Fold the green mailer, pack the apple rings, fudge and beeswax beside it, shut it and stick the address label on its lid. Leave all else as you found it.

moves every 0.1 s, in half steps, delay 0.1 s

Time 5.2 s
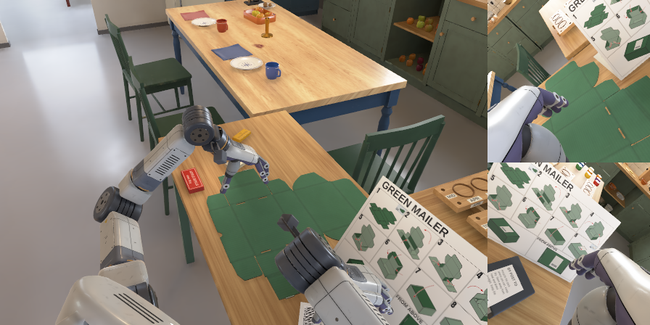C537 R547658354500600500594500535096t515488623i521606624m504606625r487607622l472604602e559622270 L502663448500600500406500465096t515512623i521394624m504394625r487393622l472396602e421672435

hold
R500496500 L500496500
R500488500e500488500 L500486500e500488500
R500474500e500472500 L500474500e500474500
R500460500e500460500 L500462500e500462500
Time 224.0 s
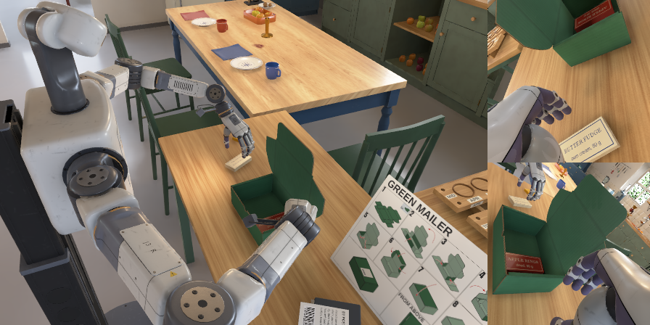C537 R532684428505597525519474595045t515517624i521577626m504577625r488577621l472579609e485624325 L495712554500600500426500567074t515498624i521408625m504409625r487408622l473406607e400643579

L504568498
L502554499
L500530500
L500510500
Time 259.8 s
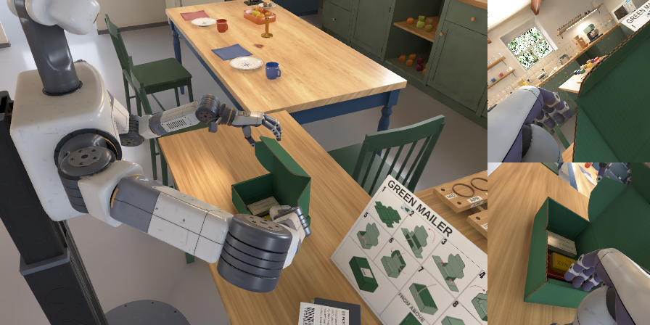C537 R524706443500599516495484599059t515510625i521584626m504582624r487585621l472587609e506614350 L521678515550585482415552508062t513492624i521415626m504416625r488415622l473413609e403679549

L519500463460546528500t506498500e552444549
Rm499506503 L525502467462542528500t505497500
Rm499507503 L531502471469532520500
Rm499509503 L534502474480520513500t503496501i500501499
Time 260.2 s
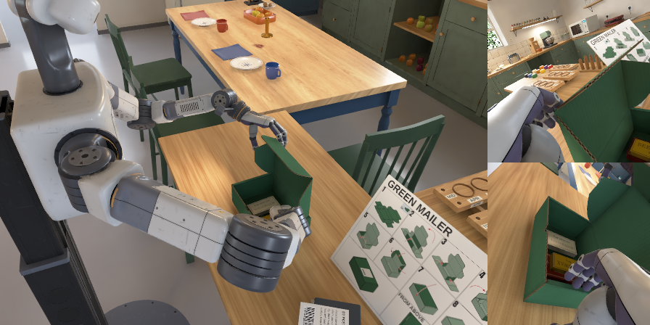C537 R524706443500599516495484599058t515510625i521584626m504581625r487585621l472587609e506614349 L525678507525583450411540522063t517493624i521415626m504416625r488415622l473413609e415670555

Rm499509503 L527502473490510507500
Rm499510503 L519502474t501495501
Rm499510503 L514502481t501494500i501500500
Rm499511503 L510502489t501494500
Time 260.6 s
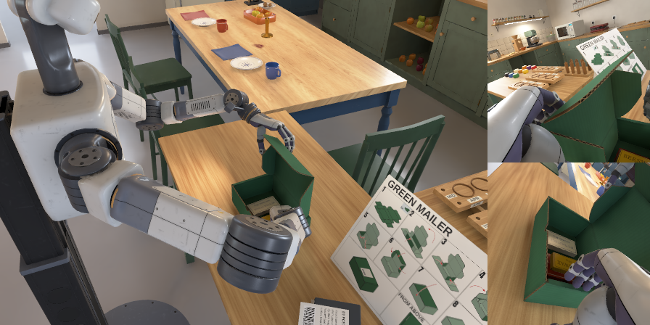C537 R524706443500599516495484599059t515510625i521584626m504582625r487585621l472587609e506614349 L528678502520582446411538525062t517492625i521416625m504416625r488415622l473413609e421670552

L507502495
L503502501t500495500
Rm499509503 L496502517
R501514497 L489502535t500496500
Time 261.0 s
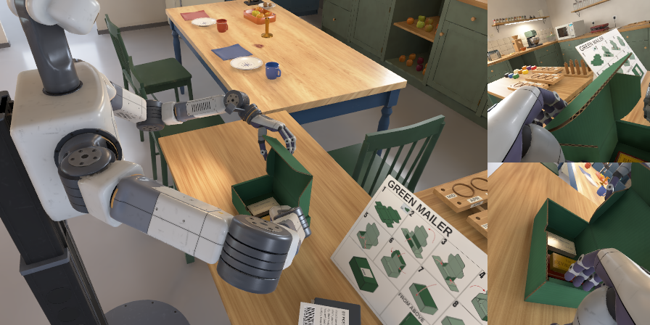C537 R524706442500599516495484599060t515510625i521584626m504584625r487585621l472587609e506614349 L528678502520582446411538525060t517490625i521415625m504416625r488415622l473413609e420670552

R496490486m499509503 L482502549
R492462477497502503500 L478502555t499498500i500501501
R501434471504508509500m500501500 L479502557
R511422469512516519500m501494498 L480500550t499501500
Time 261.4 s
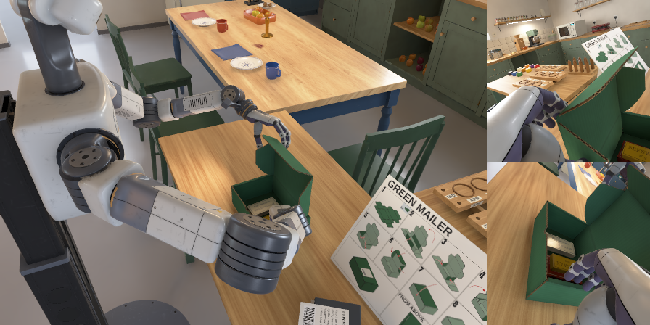C537 R523699439498599517498483599064t515509625i521584626m503592628r487585621l472587609e503609344 L524679513520582446411538524057t516488625i521416626m504416625r488415622l473413609e415669556

R523432473519522529500m501493498 L487500530t499503500
R534448479523526533500m501494498 Li500500499
R540456482526526534500 L503502501
R545456487528528534500
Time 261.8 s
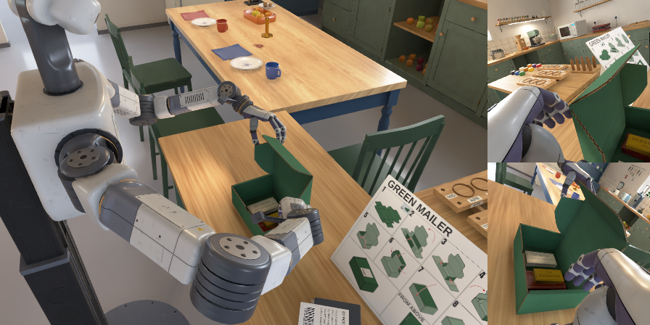C537 R529686435481592533520470593060t515509625i521584626m504585625r487585621l472587609e496613335 L523679517520582446411538525059t515490625i521416625m504416625r488415622l473413609e413668557

R557460501524526531500
R572466519520522526500
R587476540512514517500
R588490556
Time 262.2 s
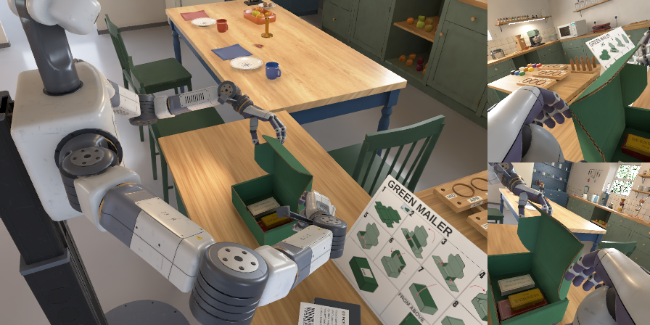C537 R542679438472582550539463584060t515509625i521584626m504584625r487585621l472587609e499616339 L522678517520582446411538525060t515490625i521416625m504416625r488415622l473413609e413668557

R573496573
R547500582
R512500578
R484504564
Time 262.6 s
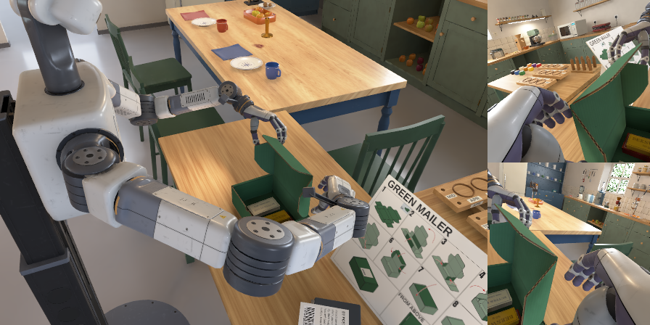C537 R553678453471582550540463584060t515509625i521584626m504584625r487585621l472587609e508618354 L523678517520582446411538525060t515490625i521416625m504416625r488415622l473413609e413668557

R481502537
hold
R500500500502500499500
hold
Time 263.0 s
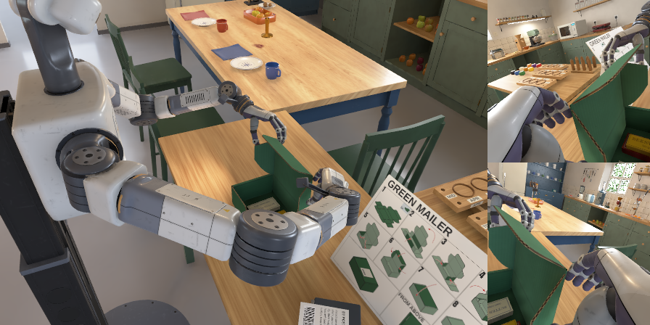C537 R550679458472582550540463584060t515509625i521584626m504584625r487585621l472587609e509618355 L523678517520582446411538525060t515490625i521416625m504416625r488415622l473413609e413668557

hold
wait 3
R497498499
hold
hold
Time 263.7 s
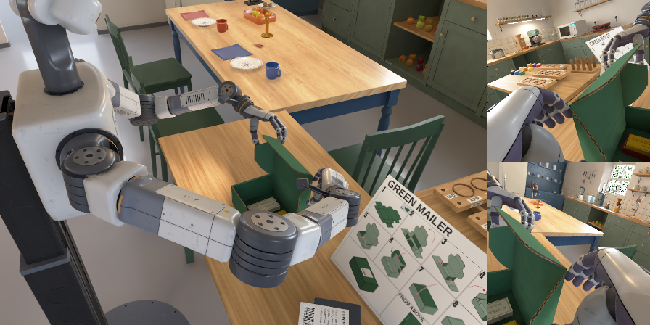C537 R550679458472582550540462584060t515509625i521584626m504584625r487585621l472587609e509618355 L523678517520582446411538525060t515490625i521416625m504416625r488415622l473413609e413668557

hold
R491500510 L506500484
R484500522 L511502471
R481500530 L514500463500502500500
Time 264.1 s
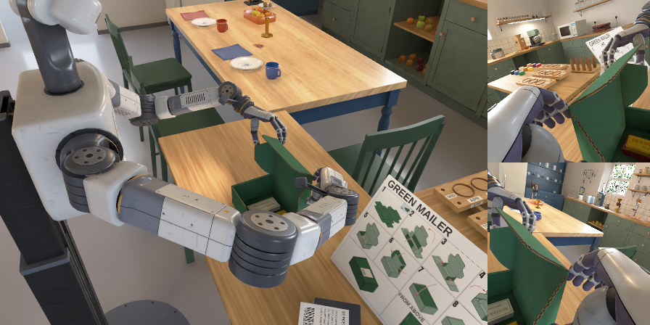C537 R548678460472582550540462584060t515509625i521584626m504584625r487585621l472587609e509618356 L524679514520582446411538525060t515490625i521416625m504416625r488415622l473413609e414668556

R484500533500502500500 L515500465
R485500535 L515500465
R485500531 L514502468
R489500524 L511500476
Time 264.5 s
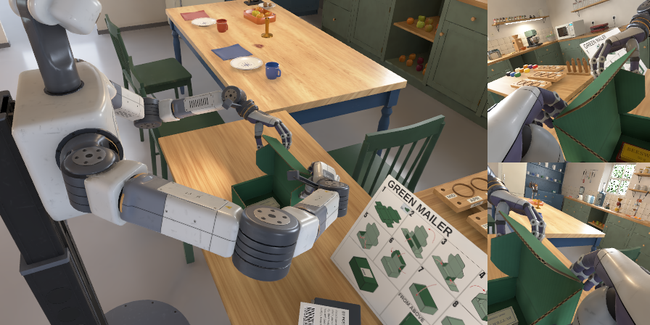C537 R545678467472582550540462583061t515508625i521584626m504584625r487585621l472587609e511618359 L526679507519582446411538525061t515492624i521416625m504416625r488415622l473413609e418669554

R492500517 L509500485
Rt501502500 L504500494
hold
hold
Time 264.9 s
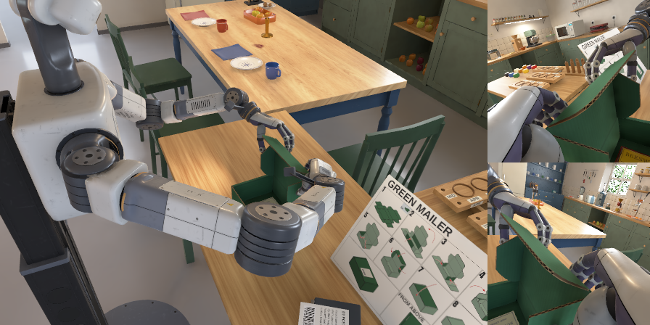C537 R544678469472582550540462583061t514508624i521584626m504584625r487585621l472587609e511618360 L528678505519582446411538525061t514492624i521416625m504416625r488415622l473413609e419670553

R492502497t502503500 L491502495t502498499
R482502493 L483502490
R469508489 L471508484t502497500
R462516488 L465516480
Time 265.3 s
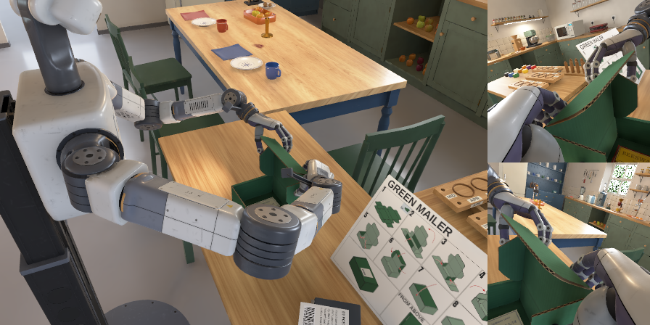C537 R541679467472582550540462583060t514509624i521584626m504584625r487585621l472587609e510618357 L524679504520582446411538525061t515491624i521416625m504416625r488415622l473413609e416670553

R459524487t502502500 L464524478
R463528486 L467528479
R466532487 L468532481
R468534488 L469536483i499501501
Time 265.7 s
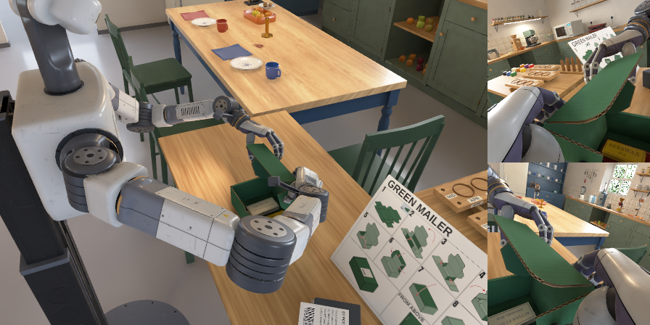C537 R533684465472582551540462583060t515510624i521585625m504584625r487585621l472587609e507621353 L517684500520582446411538525060t515490624i521415625m504416625r488415622l473413609e410673553

R470536487 L469536485
R474536485i500498500 L473536488
R480536485t501501500 L477536493i500503500
R485536487 L480536500t502500501i500504500
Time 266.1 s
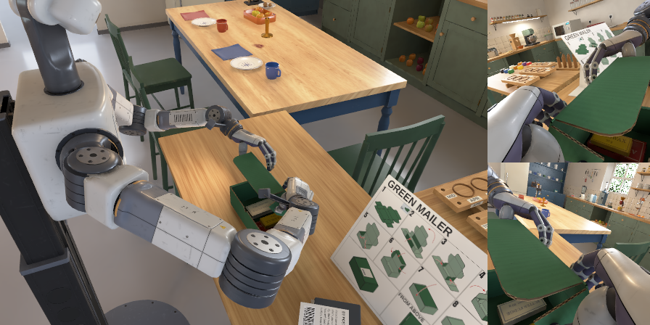C537 R528692462472582551540462583060t515510624i521586625m504584625r487585621l472587609e505626350 L512691497520582446411538525061t515490624i520413626m504416625r488415622l473413609e403676552

R494532485i500497500 L484532507
R502528480t501501500 L485530515i500505500
R508520473i500496500 L484522522t500499500i500501500r500504500l500503500
R512514467t501500500 L482514530t499492499i500503500m500502500l500504500
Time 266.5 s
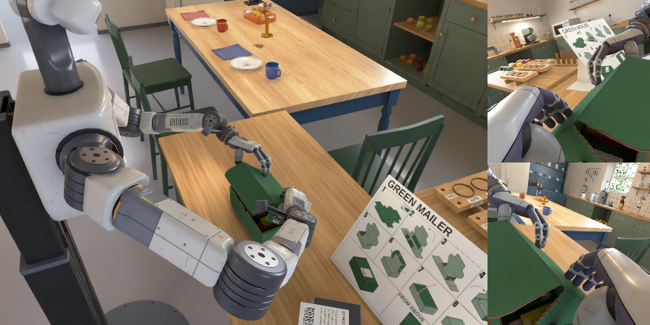C537 R528697458472582551540462583060t516510624i521585625m504584625r487585621l472587609e503630348 L508697500520581445411538525062t516491625i521414626m504415625r488416622l473414609e399676552

R509512470 L483510527t499493499
R505514476t499500500 L486512519t500494499m500503500r500502500
R500516485i499497500 L491516508t500505500i500502500m500499500r500496500l500496500
R499518492t499499500 L493518503r500496500
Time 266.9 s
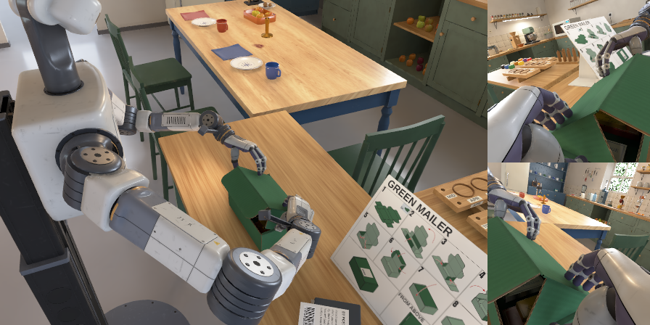C537 R529700453472582551540462583060t516510624i521585625m504585625r487585621l472587609e501631345 L505700504520581446411538525055t516485624i521415626m504416625r488419622l473416609e395675554

R498516496 L494516501
R497514497m499499500 L496514500
R500500500m499498500 L503502501
R505486502 L505486502m499502500
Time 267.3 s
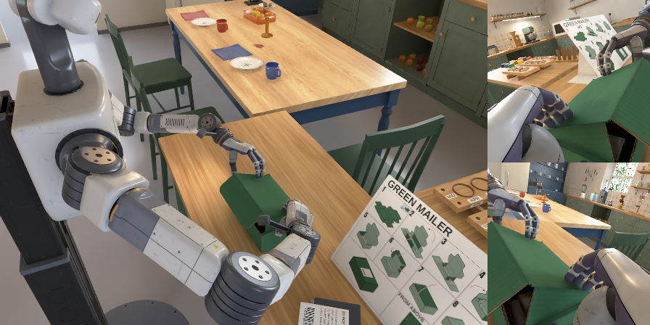C537 R528701452472582551540462583060t515509624i520582625m504586625r487585621l472587609e501632345 L505702504520582446411538525061t515490624i521416626m504414625r488415622l473413609e394676553

R509472496i500501500 L502470510m499503500
R511464484 L495462518m500502500
R509456476 L490456522m501500500
R509454476i501500500 L488454523m500499500
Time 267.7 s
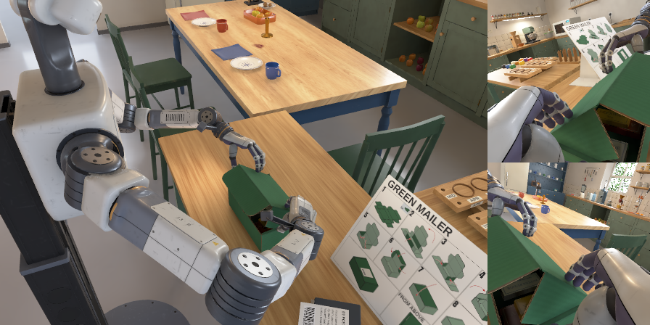C537 R530695450472582550540462583060t515509624i520584625m504584625r487585621l472587609e500627343 L504695507520582446411538525060t515491624i521416626m504416625r488415622l473413609e394673556

R508458479 L490458522
R511464480 L491464519
R506478489m500501500 L495478513
L498490505
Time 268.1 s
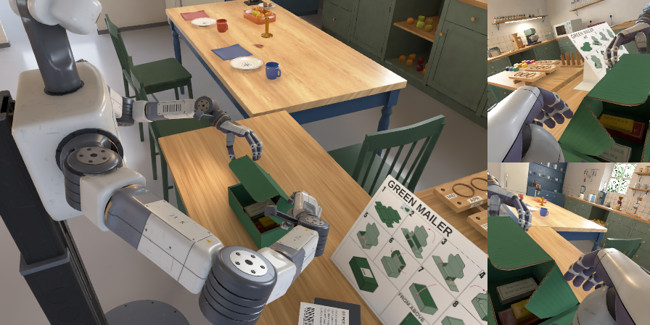C537 R532687446472582550540462583060t515509624i521584625m504584625r487585621l472587609e499622340 L502687511520582446411538525060t515491624i521416626m504415625r488415622l473413609e392669560

R500500500
hold
hold
Ri500502500m500499500
Rt500495501i498507501m500489498r500494499l500499500
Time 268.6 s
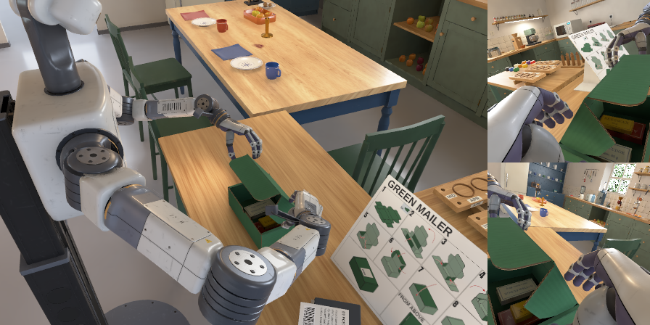C537 R532687446472582550540462583060t515509624i521584625m504585625r487585621l472587609e499622340 L502687511520582446411538525060t515491624i521416626m504415625r488415622l473413609e392669560

Rt500487500i496514500m501468479r501477490l502482500
Rt500482499i495518498m502462460r502459469l506460487
Rt500484498i496514497m502474456r503464453l506455462
Rr502481461l504473453
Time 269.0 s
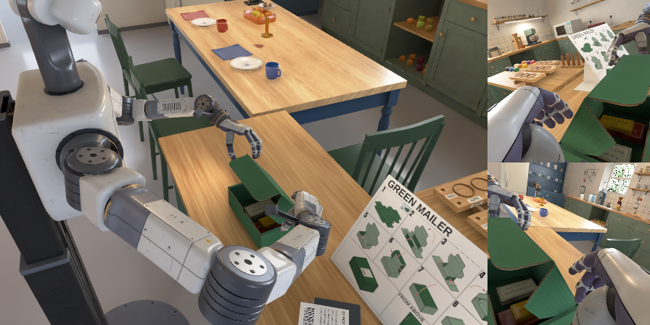C537 R532687446472582550540462583068t515491624i516603624m506545587r489544590l478546595e499622340 L502687511520582446411538525060t515491624i521416626m504415625r488415622l473413609e392669560

Rl501492468
Rm500499496
Rm500500498r500500498
Rr500500498l501500498
Rr500500498
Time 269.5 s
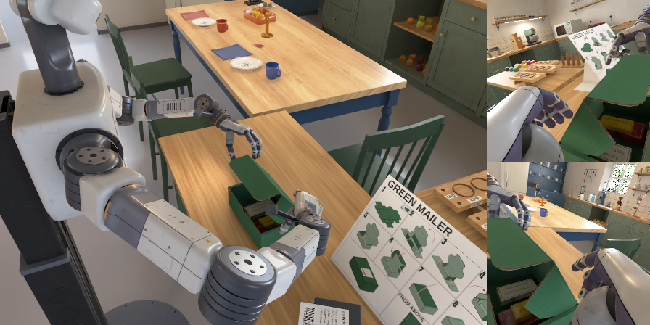C537 R532687446472582550540462583072t515488623i516606623m506544575r490540569l479538562e499622340 L502687511520582446411538525060t515491624i521416626m504415625r488415622l473413609e392669560

Rr500500498
Rr500500498l500500499
hold
Rl500501499
hold
Rl500501499
Rr500500499
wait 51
R501510502498516512500 L487470501503498501500
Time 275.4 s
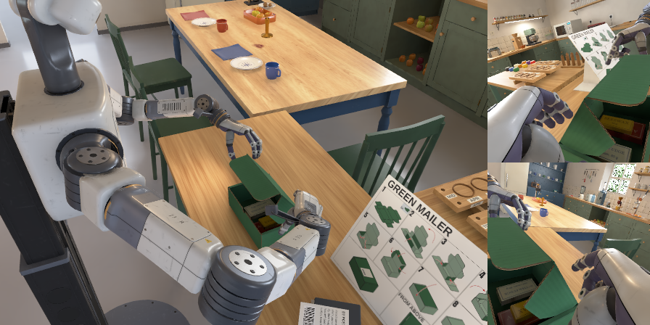C537 R532687446472582550540462583072t515488623i516606623m506544575r490540566l479539559e499622340 L502687511520582446411538525060t515491624i521416626m504415625r488415622l473413609e392669560

R499520503496532526500 L477442501507496506500
R497526503495540533500 L482432484517486514500
R499524503495542533500 L497446462527478523500
R501526502495542533500 L509456450534472527500i500499500
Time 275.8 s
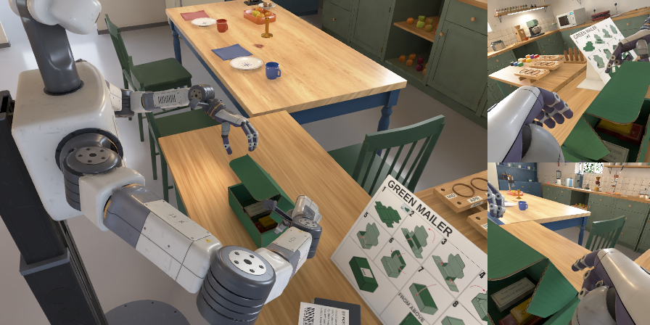C537 R532692447469577555566476571072t515488623i516606623m506544575r490540566l479539559e499622339 L499676509516589457406527521060t515491624i521416626m504415625r488415622l473413609e396663565

R502528504495544535500 L517462449534468529500
R498532505497544534500 L520464450534466529500
R495536509496540530500 L520464450536468528500
R491544515496526521500 L522470440536470528500
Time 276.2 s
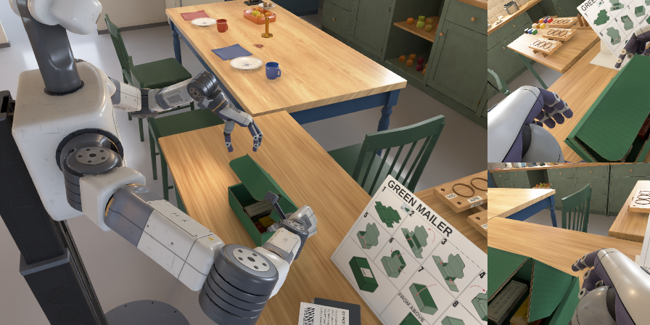C537 R531698448469571563588496547072t515488623i516606623m506544575r490540566l479539559e500622341 L502669499504598482400505503060t515491624i521415626m504415625r488415622l473413609e422662559

R490550522498512510500 L527482427534472527500
R493546518 L536502412523480518500
R496534511 L541522408
R498516505 L529538431504498500500
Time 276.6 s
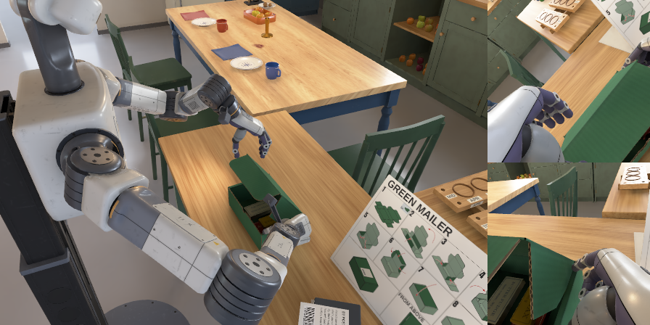C537 R530706452470570564591500543073t517486623i517605623m506544575r490540566l479539559e500630344 L508668483493600499401493488060t515491624i521415626m504415625r488415622l473413609e447659542

Ri498500500 L517542460503500492500
Rt497502500 L507536486503500477500
R495512504i497500500 L499526498503500466500
Rt496503501i497500500 L497520503504500463500
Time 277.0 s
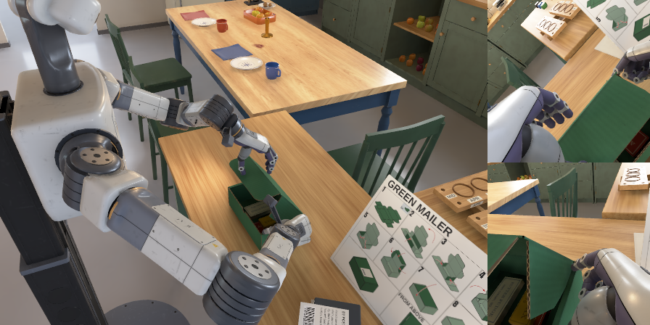C537 R530706451470571564590500543074t517486622i517605624m506544575r490540566l479539559e500630344 L511675477507600501401507488061t516491624i521415626m504415625r488415622l473413609e444663540

L500520504503500466500e461516526
Rt496504501i497500499 L505522507502500475500t499499500e469512520
L510522509502500484500
Rt496504501i497499499 L515524509500500496500
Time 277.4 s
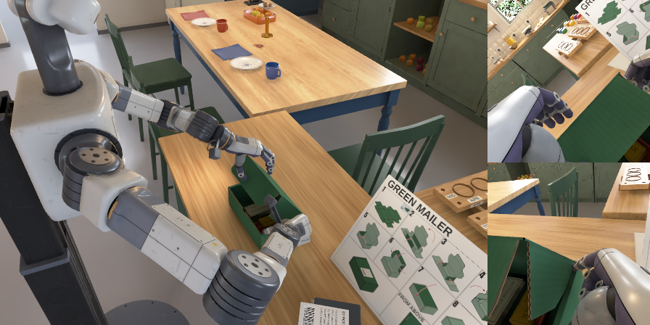C537 R530706452470571564590500543074t516486622i516606623m506544575r490540566l479539559e501630344 L512679478525597503404525488061t515492624i521415626m504415625r488415622l473413609e438666543

Ri497498500 L519524509498500505500
Rt495505501i497495501 L522524510497500514500t499498500
Ri497493502 L519522509498500516500
Ri497491503 L509524505498502512500
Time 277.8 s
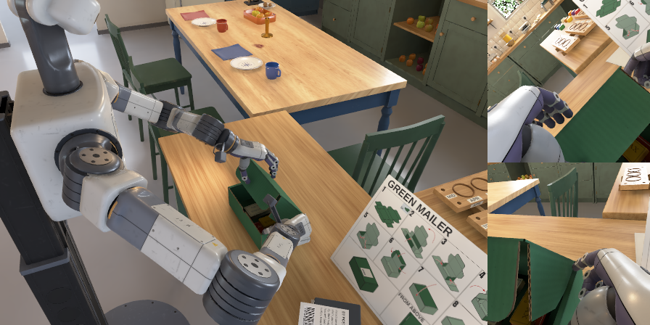C537 R530706452470571564590500543074t516486622i515606623m506544575r490540566l479539559e501630344 L515683479518598502402518488062t516492624i521415626m504415625r488415622l473413609e439666543

Rt495506501i498489503 L497530499500502504500
Ri498488503 L488532497501500493500t498497500
Rt495507502i498487503 L485528496503500481500
Ri498486503 L485528496503500477500t498496500
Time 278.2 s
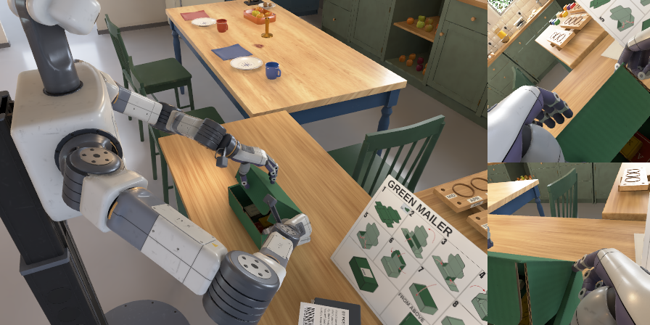C537 R531706452470571564591499542074t515485622i515605624m506544575r490540566l479539559e500630344 L513688478521598503403521488062t516492624i521415626m504415625r488415622l473413609e435669543

Rt495508502 L485528496503500477500
Rt495508502 L488528497503500481500
L490528498503500486500t498496500
Rt495509502 L493528499502500488500e477510503
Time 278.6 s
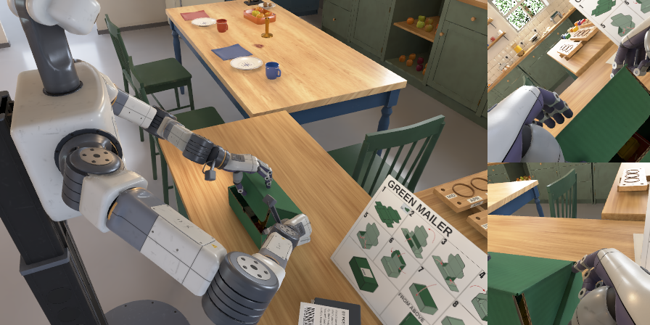C537 R531706452471571565591499542072t515486623i515603624m506544575r490540566l479539559e500630344 L510693477534594504407534489061t515491624i521415626m504415625r488415622l473413609e428673543

Ri499488503 L493528499502500488500e478508505
L493528499501500487500
L490526498501500487500
L493518499502500490500i500501500
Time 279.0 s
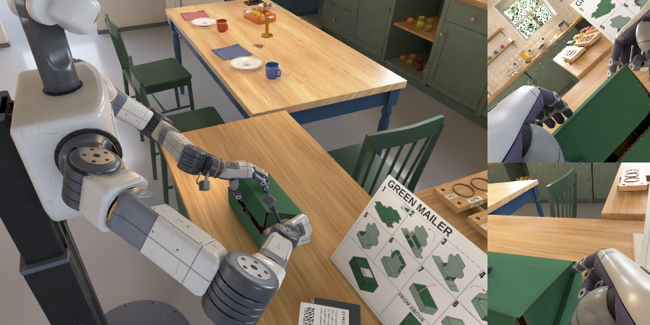C537 R530706452471571564591499542072t515487623i515603625m506544575r490540566l479539559e500630344 L508698477542591505410542489061t514490624i521414626m504415625r488415622l473413609e424675544

Rt496509502
Ri500488502 Lt500498501i500503500
Rt495509501
Rt495508501 Li500504499
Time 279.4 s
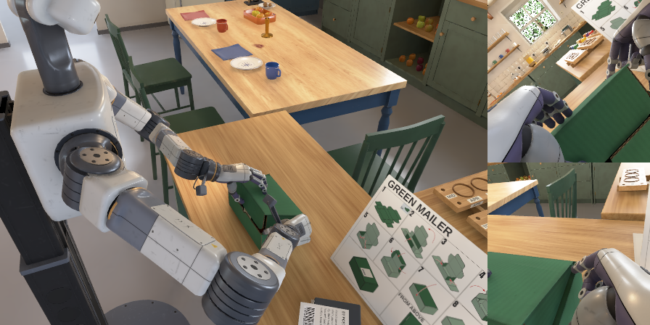C537 R531706451471571565591499542072t516486622i515603624m506544575r490540566l479539559e500630344 L508698476544590506411544489061t515491625i521414625m504415625r488415622l473413609e423676543

Rt495507501
hold
Rt494506501 Lt500497499i501503500
Rt494506500
R493514505 Li500503501
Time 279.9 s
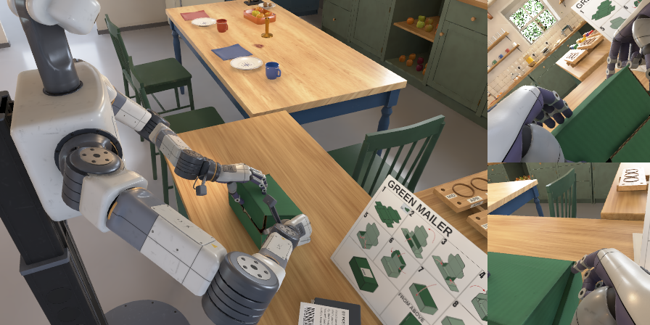C537 R531706451471571565591499542071t516487622i515602624m506544575r490540566l479539559e500630344 L508698476543590506411544489061t515491624i521415625m504415625r488415622l473413609e423676543

Li500503501
hold
Rt493506501
hold
hold
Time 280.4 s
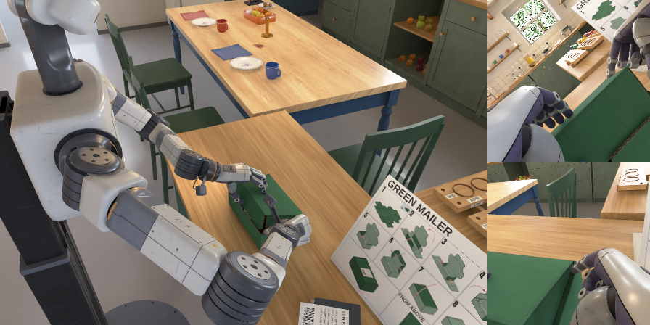C537 R531705451471571565591499542071t515487622i515601624m506544575r490540566l479539559e500630344 L508698476544590506411544489061t515492624i521416626m504415625r488415622l473413609e423676543

hold
Ri500490503 Lt500495500
Li500503500
Rt494506500i501490502
hold
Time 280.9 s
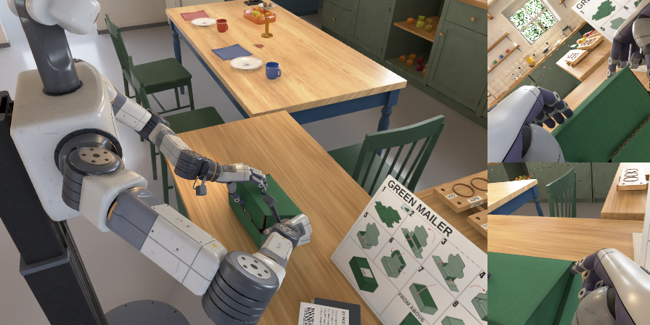C537 R530705451471571564591500542070t515488622i515601625m506544575r490540566l479539559e500630344 L507698476544590506411544489061t515491624i521416626m504415625r488415622l473413609e423676543

hold
Rt492505500i500490502
Rt494505500
Rt495505501 Lt499495500
R493514505500498500500t497505500
Lt499494500
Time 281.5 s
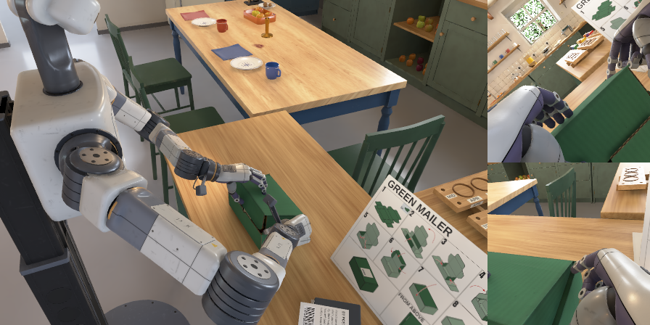C537 R531705451471571564591500542070t515487622i515601625m506544575r490540566l479539559e500630344 L508698476544590506411544489061t515491624i521416626m504415625r488415622l473413609e423676543

R493514505
Rt497505501
hold
hold
R494514507
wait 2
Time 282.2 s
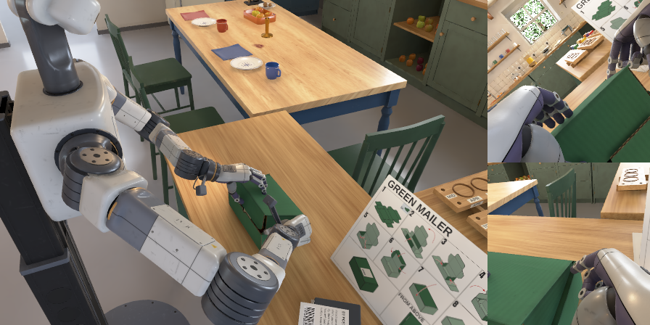C537 R530706451471570565591500542070t516488622i516601625m506544575r490540566l479539559e500630344 L507698476544590506411544489061t515491624i520415625m504415625r488415622l473413609e423676543

Ri499490502
Lt500494500i499503500
hold
hold
hold
hold
Li501504499
Ri499490502
Li501504500
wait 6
Ri498490502
hold
hold
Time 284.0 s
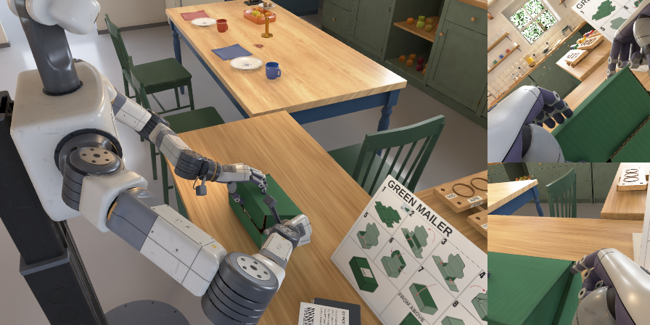C537 R531705451471570565591499542070t516488622i515601625m506544575r490540566l479539559e500630344 L508698476544590506411544489060t515491624i521416626m504415625r488415622l473413609e423676543

hold
Ri499490502
hold
hold
Lt501495500
hold
hold
hold
Rt496505501 Li500504501
hold
hold
hold
hold
Lt500495500
Li500504499
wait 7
Lt499495500
hold
Ri500490502
hold
hold
hold
hold
hold
R499484494t497507502 L503510501499500507500
